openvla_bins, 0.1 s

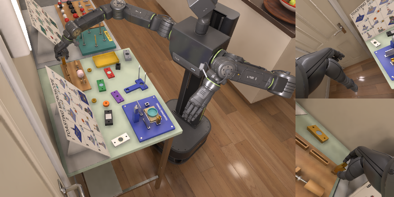R -504 -235 1441, -5 64 77, -90 30 -31, 18, tips 13 18 104, 12 60 105, 6 37 62, -9 34 55, -18 33 50. L 179 43 961, -6 64 76, 73 -49 47, 81, tips 13 10 103, 18 -89 104, 3 -90 105, -11 -90 102, -24 -88 86. Base. Camera 1046, 6 -64 -76

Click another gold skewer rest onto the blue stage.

128 128 128 128 128 128 58 128 128 128 128 128 128 128 128 128 128 128 128 128 128 128 128 128 128 128 128 128 255 128 128 128 128 128 128 128 128 128 128 128 128 128 128 128 128 128 128
